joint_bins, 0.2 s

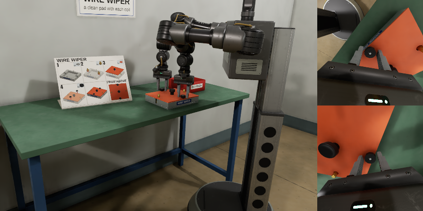R joints 104 20 -127 106 -56 4 -85, 499 -187 65, 0 0 -100, 98 -21 0, 41. L joints 95 -12 -108 107 -70 -1 106, 355 -54 65, 0 0 -100, 98 -21 0, 41. Torso joints 783. Base. Camera 290 1439 481, 13 -94 -31, -99 -15 2

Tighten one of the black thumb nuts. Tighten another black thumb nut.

128 128 128 127 128 130 64 95 125 129 131 127 124 127 189 95 128 128 128 128
